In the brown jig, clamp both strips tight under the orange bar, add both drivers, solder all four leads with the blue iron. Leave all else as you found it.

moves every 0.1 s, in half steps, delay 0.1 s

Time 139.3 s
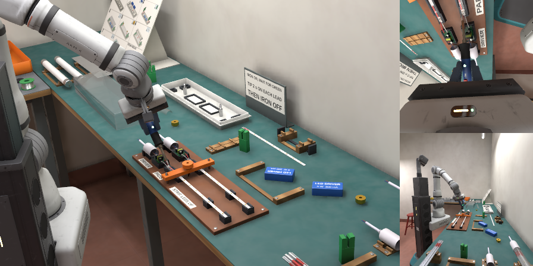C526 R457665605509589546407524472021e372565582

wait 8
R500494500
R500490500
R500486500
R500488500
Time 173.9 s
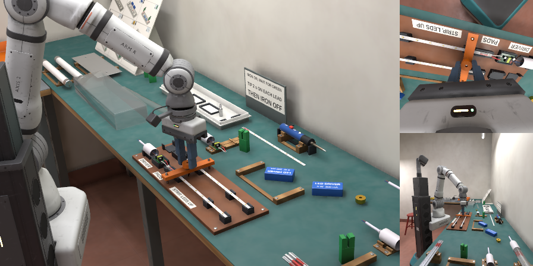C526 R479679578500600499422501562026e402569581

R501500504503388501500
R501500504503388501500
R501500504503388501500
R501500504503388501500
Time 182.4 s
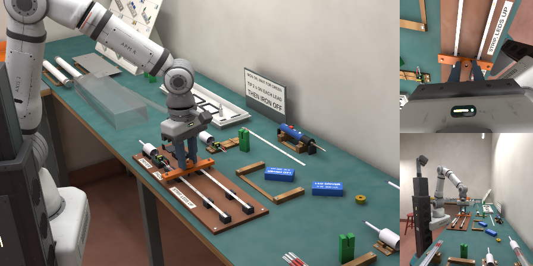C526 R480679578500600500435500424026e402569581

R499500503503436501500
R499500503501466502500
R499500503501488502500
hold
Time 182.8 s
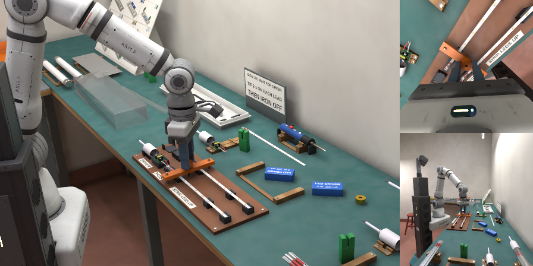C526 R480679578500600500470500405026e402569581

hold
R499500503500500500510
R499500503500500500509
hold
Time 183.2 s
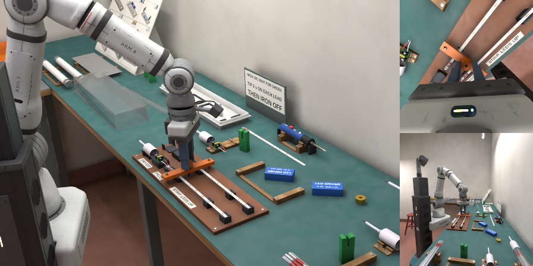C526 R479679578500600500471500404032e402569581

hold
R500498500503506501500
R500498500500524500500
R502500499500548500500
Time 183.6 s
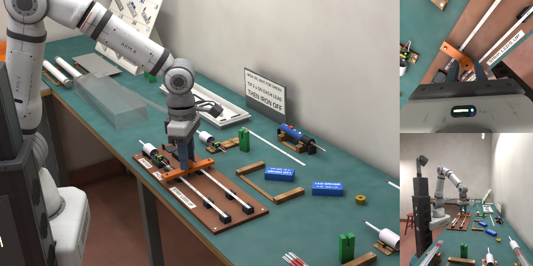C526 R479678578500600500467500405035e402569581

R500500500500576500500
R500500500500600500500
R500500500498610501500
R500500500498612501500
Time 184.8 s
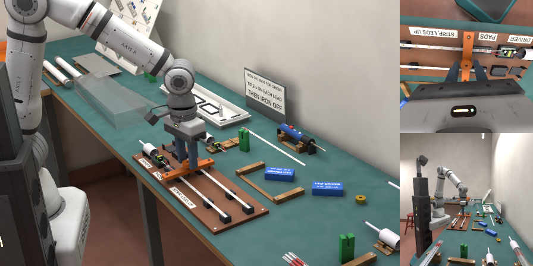C526 R480679578500600500447500585035e402569581

R500498500500612500500
R500500500500612500500
R500500500500612500500
R501500502498612501500
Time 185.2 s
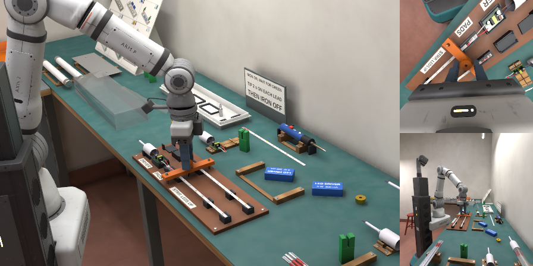C526 R480679578500600500525500597035e402569581

R498500501498612501500
R500500500500612500500
R500500500500612500500
R500500500498612501500
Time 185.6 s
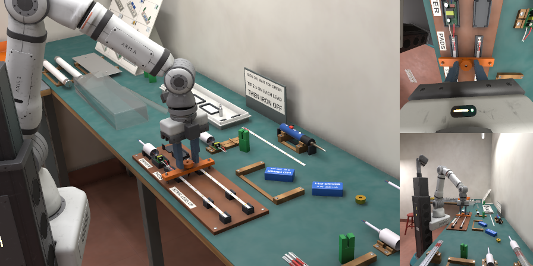C526 R480679578500600500588500547035e402569581

R500500500498612501500
R500500500499612498500
R500500500499612498500
R500498500500612500500
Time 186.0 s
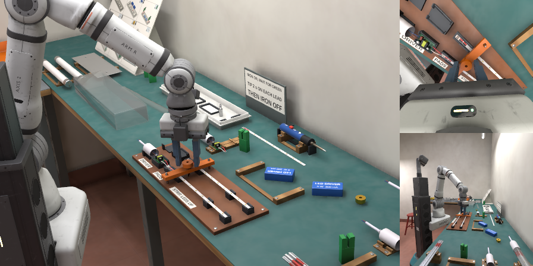C526 R480679578500600500594500467035e402569581

R500498500498612501500
R500500500498608501500
R500500500500588500500
R500500500500564500500
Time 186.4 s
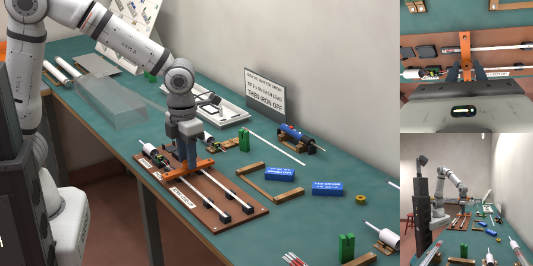C526 R480679578500600500543500410035e402569581

R500500500500536500500
hold
hold
R500500500500500500465
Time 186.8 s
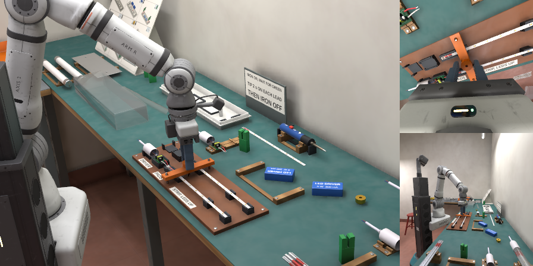C526 R480679578500600501522501402035e402569581

hold
hold
hold
hold
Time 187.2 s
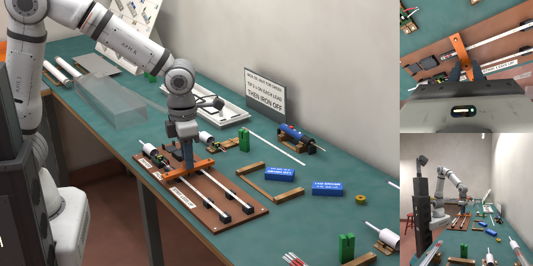C526 R480679578500600500521500402026e402569581

hold
R499498503500496500500
R499498503500476500500
R499498503500452500500
R499498503500422500500
R499498503500400500500
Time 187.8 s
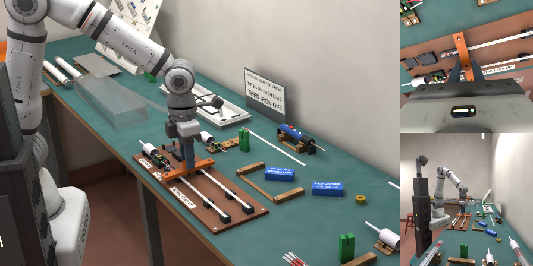C526 R480679578500600500538500407026e402569581

R501498502502390499500
R501498502502386499500
R501498502502386499500
R501498502503388501500
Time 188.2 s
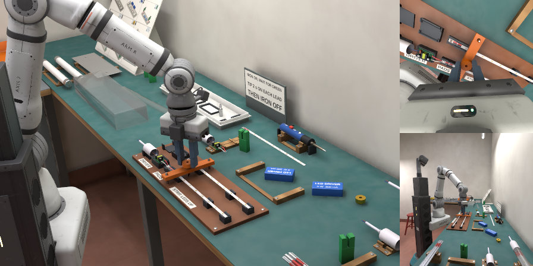C526 R480679578500600500592500460026e402569581

R501498502503388501500
R501498502503388501500
R501498502502388499500
R501498502502388499500
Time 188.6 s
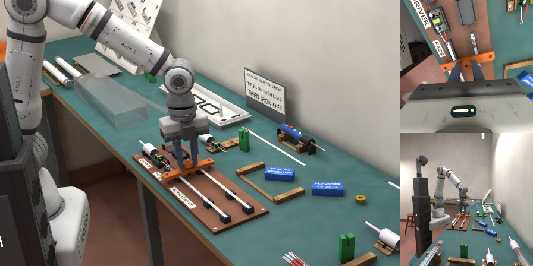C526 R479679578500600500592500540026e402569581

R503498501500388500500
R503498501503386501500
R503498501503386501500
R503498501502388499500
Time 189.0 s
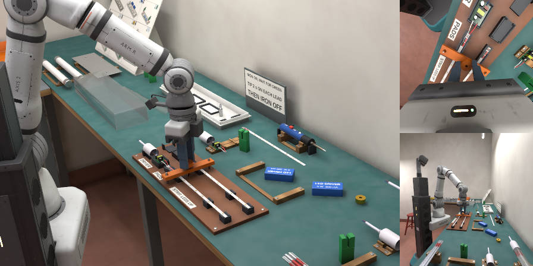C526 R479679578500600500533500594026e402569581

R503498501502388499500
R503498503502388499500
R503498503502388499500
R501498504502388499500
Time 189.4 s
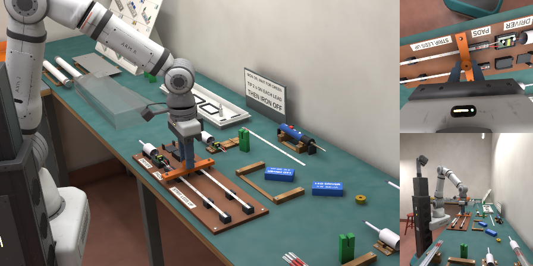C526 R479678578500600499454500589026e402569581

R501498504503386501500
R501498504503386501500
R501498504504388501500
R501498504503388501500
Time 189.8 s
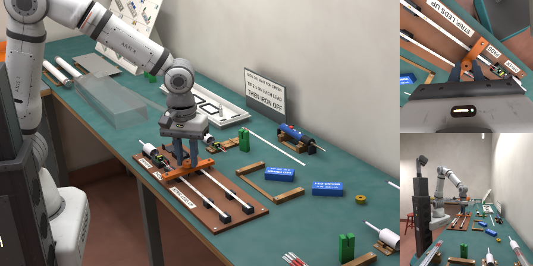C526 R479678578500600499403500526026e402569581

R501498504503388501500
R501498504503388501500
R501498504503388501500
R499498504503390501500
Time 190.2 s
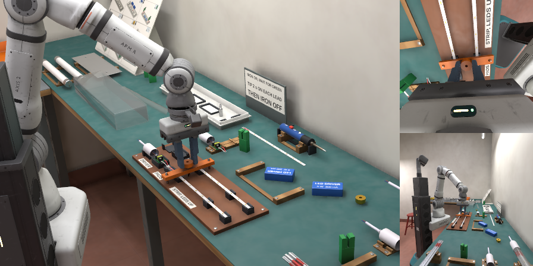C526 R480678578500600500415500447026e402569581

R499498504503410501500
R499500503503434501500
R499500503500464500500
hold
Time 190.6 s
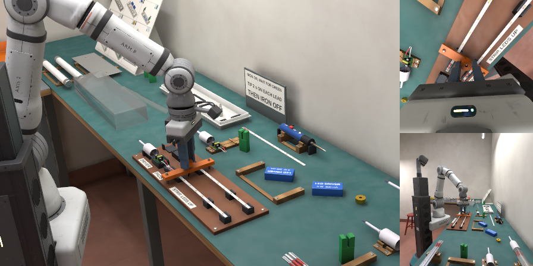C526 R480678578500600500465500406026e402569581

hold
R499500503501500502510
R499500503503500501509
hold
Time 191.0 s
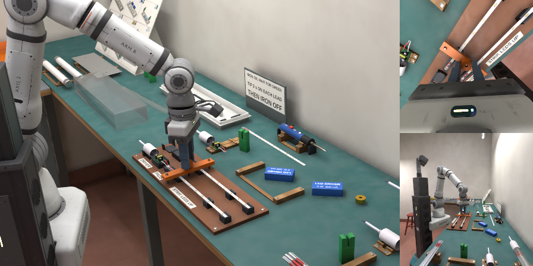C526 R480678578500600500471500404026e402569581

hold
R500498500500504500500
R500498500498524501500
R500500500498548501500
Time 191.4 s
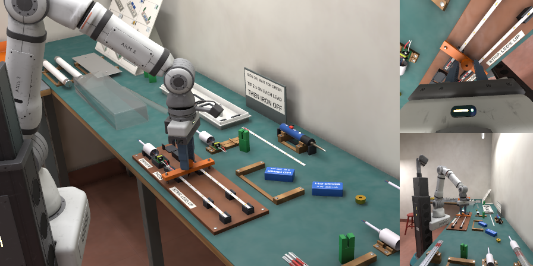C526 R479678578500600501470501405035e402569581

R500500500500576500500
R500500500500598500500
R500500500498610501500
R500500500498612501500
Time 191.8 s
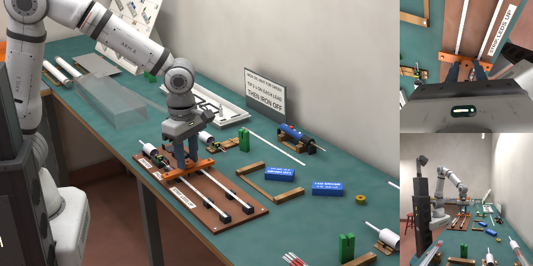C526 R479678578500600501426500432035e402569581

R500500500500612500500
R500500500500612500500
R500500500498612501500
R500500500498612501500
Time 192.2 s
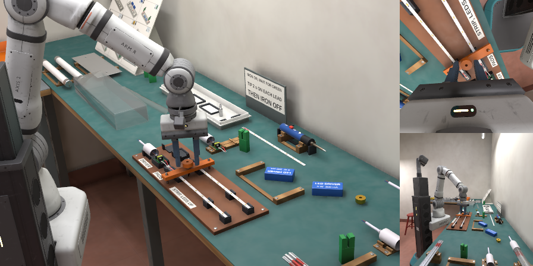C526 R479678578500600501400500508035e402569581

R500500500498612501500
R500500500498612501500
R500498500500612500500
R500498500500612500500
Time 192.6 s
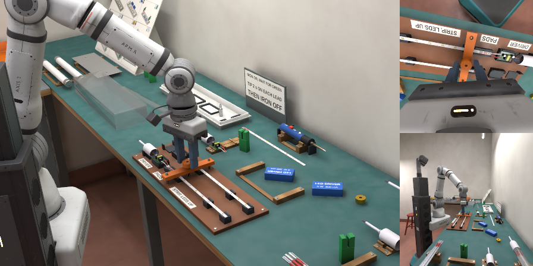C526 R480678578500600500438500579035e402569581

R500500500498612501500
R501500502498612501500
R500500500500612500500
R500500500499612498500
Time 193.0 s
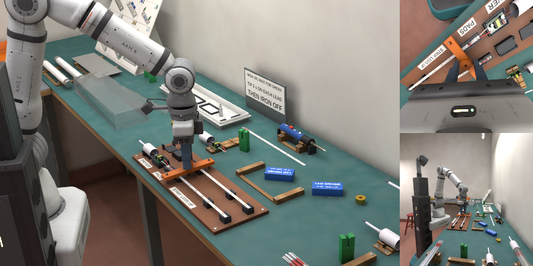C526 R480678578500600500516500599035e402569581

R500500500498612501500
R500500500498612501500
R500500500500612500500
R500500500500612500500
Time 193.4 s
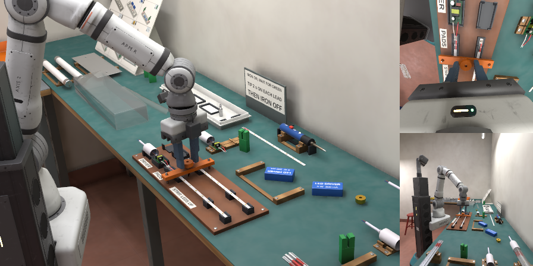C526 R480678578500600500583500556035e402569581

R500498500500612500500
R500500500498610501500
R500500500498610501500
R500500500497612499500
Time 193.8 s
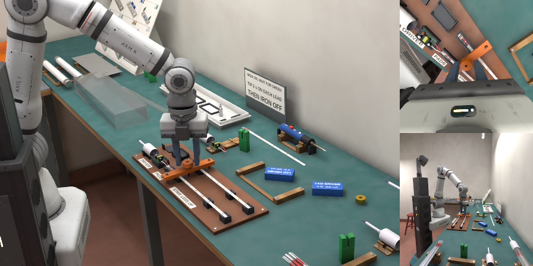C526 R480678578500600500597500477035e402569581

R500500500499612498500
R498500501500608500500
R500500500500590500500
R500500500498566501500
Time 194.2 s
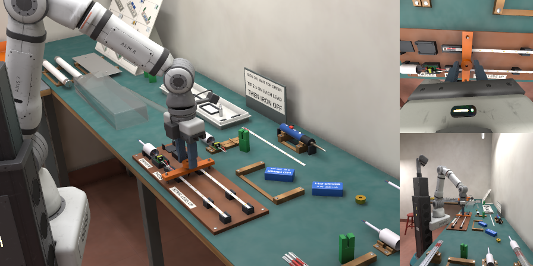C526 R479678578500600500550500414035e402569581

R500498500500534500500
R500500500500512500500
R500500500
R501500502500500500465
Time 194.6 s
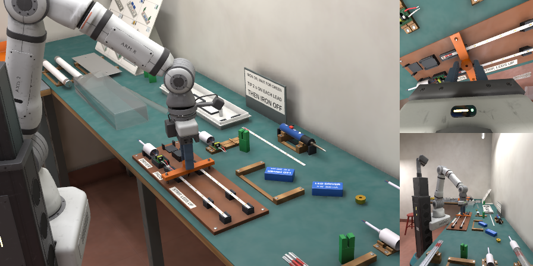C526 R479678578500600500522500402035e402569581

hold
hold
hold
hold
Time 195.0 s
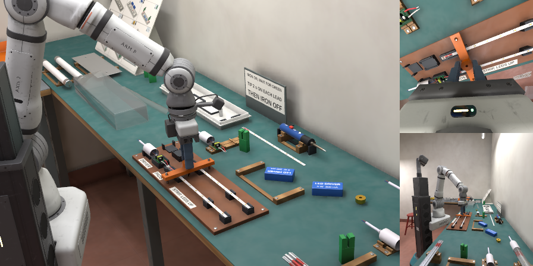C526 R480678578500600500522500402027e402569581

hold
R499500503500496500500
R499500503500476500500
R499500503500452500500
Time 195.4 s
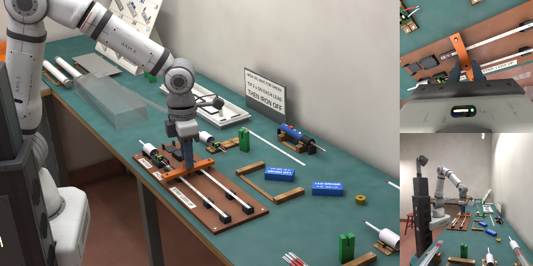C526 R480678578500600500524500403026e402569581

R499500503500422500500
R499500503502400499500
R501500502502390499500
R501500502502386499500
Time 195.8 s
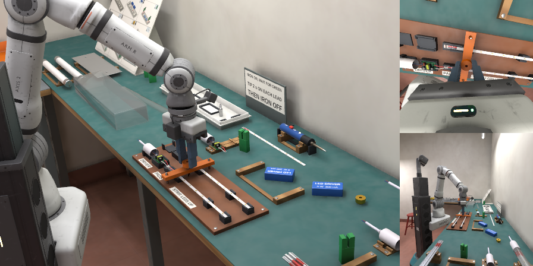C526 R480678578500600500575500434026e402569581

R501500502503386501500
R501500502503388501500
R501500502502388499500
R501500502502388499500
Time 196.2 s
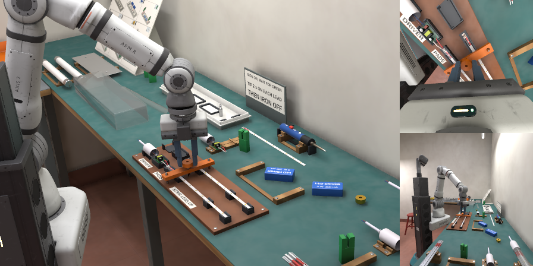C526 R479678578500600500599500510026e402569581

R501500502501388502500
R501500502501388502500
R503500501503388501500
R503500501503388501500
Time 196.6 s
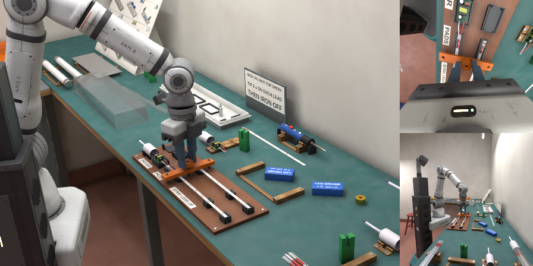C526 R479678578500600500560500580026e401569581

R503500501502388499500
R503500501502388499500
R503500501502388499500
R503500503502388499500
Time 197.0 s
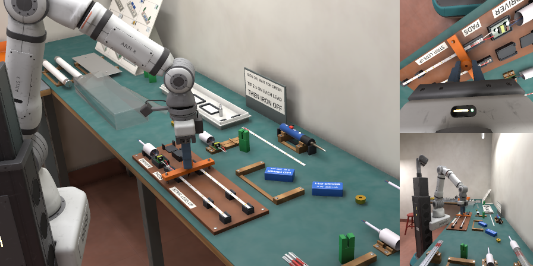C526 R479678578500600500483500598026e402569581

R503500503502388499500
R501500504502386499500
R501500504503386501500
R501500504503388501500
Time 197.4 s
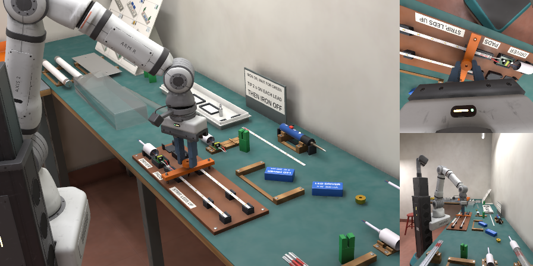C526 R479678578500600499416501554026e401569581

R501500504503388501500
R501500504503388501500
R501500502503388501500
R501500502503388501500
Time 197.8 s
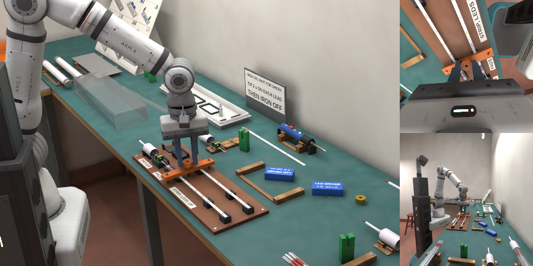C526 R480678578500600499403500475026e402569581

R501500502503388501500
R499500503502392499500
R499500503502412499500
R499500503502436499500
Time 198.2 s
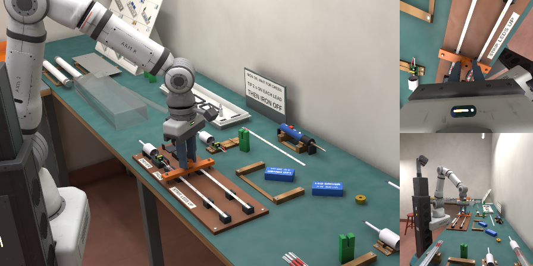C526 R480678578500600500450500413026e402569581

R499500503503464501500
hold
hold
hold
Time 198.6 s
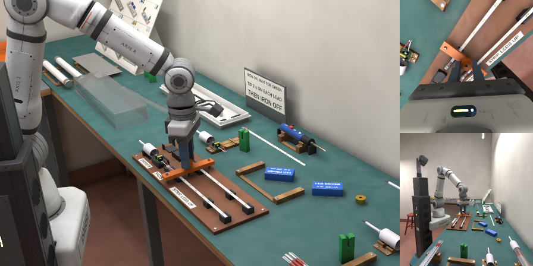C526 R480678578500600500471500404026e402569581

R501472502500502500500
R504448505500506500500
R519454510500526500500
R538478516500546500500
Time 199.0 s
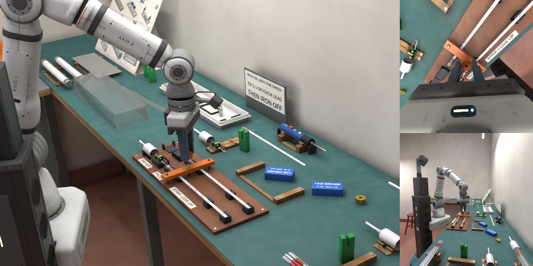C526 R480671579500600500467500406026e399568581

R550496520500558500500
R551498522500560500500
R551500522500562500500
R551500522500562500500
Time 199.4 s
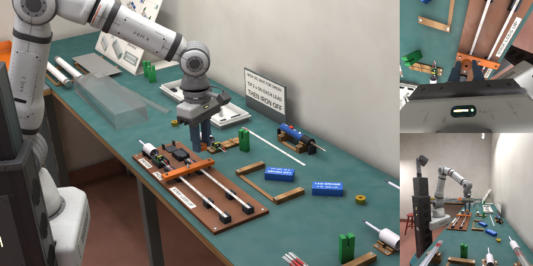C526 R490670583500600500431500427026e406570582

R551500522500560500500
R551502522498560501500
R549508523497560499500
R546520522499556498500
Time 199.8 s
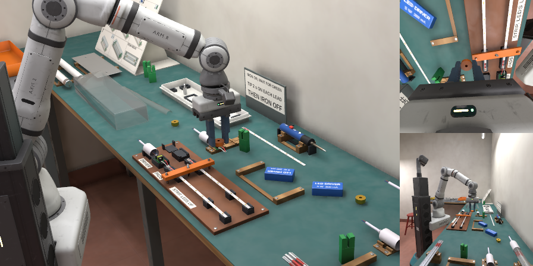C526 R501670588499600500407499464026e415574584

R533548516500542500500
R518570508500524500500
R508566504500510500500
R501546502
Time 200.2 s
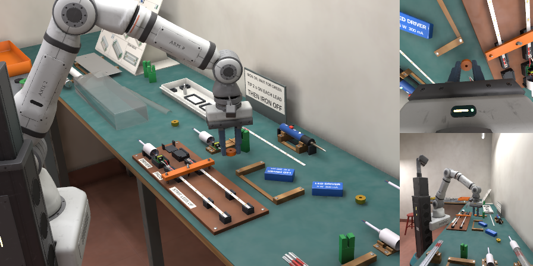C526 R507681591499600500401499490026e425578586

R500528500
R500514500
R499510498
R498510501
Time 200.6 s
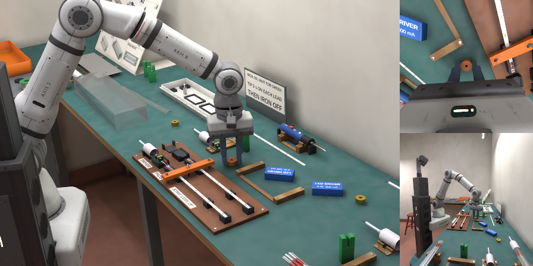C526 R507687591500600500400500490026e428580586

R498506501
hold
hold
R500504500500500500512
hold
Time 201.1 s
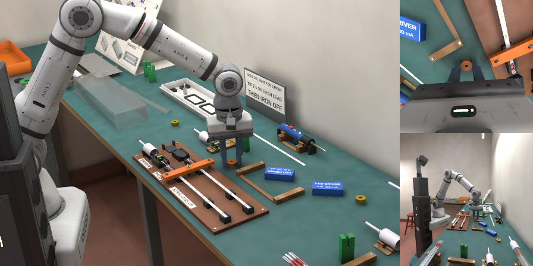C526 R507688591500600500400500490026e428580586

hold
hold
hold
hold
R500472500
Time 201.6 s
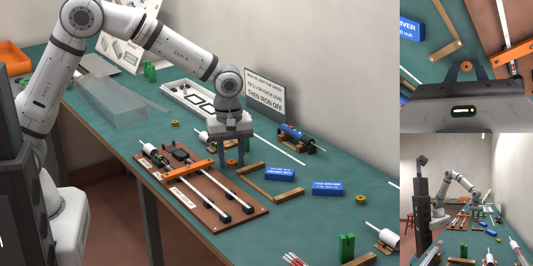C526 R507688591500600500400500490038e428581586

R500442500
R496412499501504497500
R490400497503514497500
R474420488505532492500
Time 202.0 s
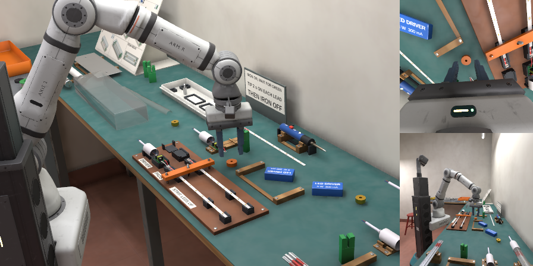C526 R507677591501600500400501491038e423578585

R459454481510548488500
R451482477514558484500
R452498479516560486500
R452504479517560488500
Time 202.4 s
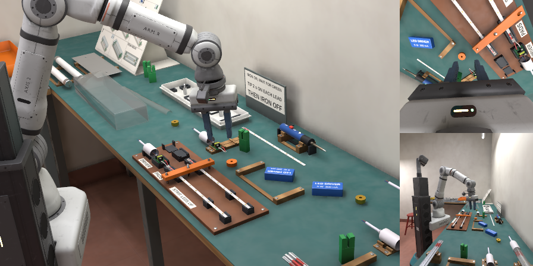C526 R499666587510599506403508523038e408571583

R451504477519558489500
R449502478522558490500
R452502479522558490500
R457502482521552493500
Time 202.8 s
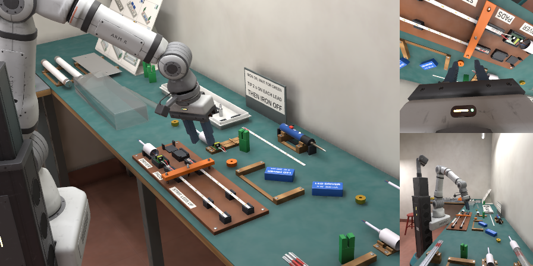C526 R489666582523596513423509563038e393567581

R462502484519542493500
R473502489516532496500
R480502492510520498500
R492502496504510499500
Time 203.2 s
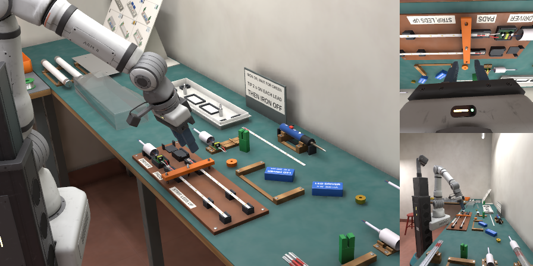C526 R481667579533593518448502586038e383566581

R497500499
R500498500500500500500
hold
R500504500
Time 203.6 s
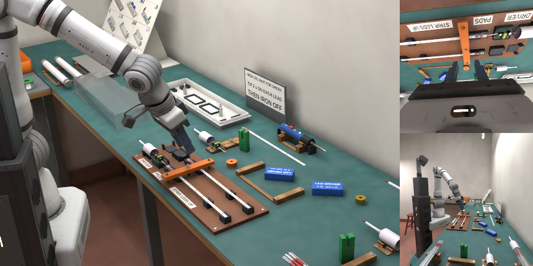C526 R480667578534592518452500588038e381566581

R501522502
R501542502
R501554502
R500554500
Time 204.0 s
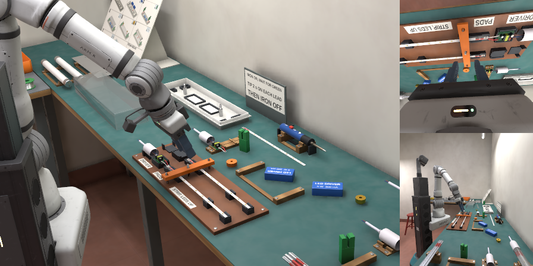C526 R480671578534592518452500588038e384566581

R500540500
R500528500
R500514500
R500504500
